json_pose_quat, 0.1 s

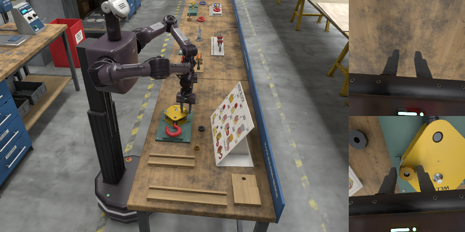R 434 59 944, 0 0 -100, -100 -7 0, 38. L 391 302 940, 0 0 -100, -99 -17 0, 29. Base. Camera 749 -1259 1920, -23 77 -60, 96 28 -1
{"right": {"position": [0.434, 0.059, 0.944], "rotation": [0.000, 0.732, -0.681, -0.001], "gripper": 0.038}, "left": {"position": [0.391, 0.302, 0.940], "rotation": [0.000, -0.765, 0.644, 0.000], "gripper": 0.029}, "base": [0.000, 0.000, 0.000]}

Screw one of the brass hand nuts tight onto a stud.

{"right": {"position": [0.434, 0.059, 0.945], "rotation": [0.001, 0.875, -0.483, -0.001]}}
